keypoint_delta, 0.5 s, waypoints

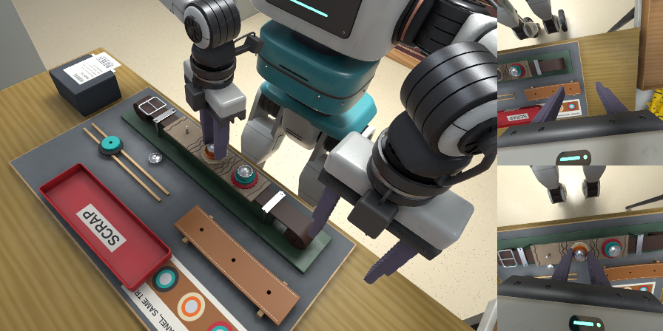R -33 498 425, 0 100 0, 54 0 -84, 35. L 156 401 173, 0 100 0, 74 0 -67, 78. Base. Camera 602, 6 79 60, 100 -7 0

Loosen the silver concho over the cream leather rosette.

R500500500558500501441500499 L500500500 B500500500
